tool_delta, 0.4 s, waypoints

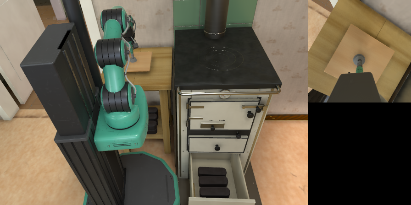R -187 738 1196, -2 97 25, 86 -11 50, 0. Camera 1493, -6 68 74, 100 8 0

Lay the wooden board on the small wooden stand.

R500500501501501500500
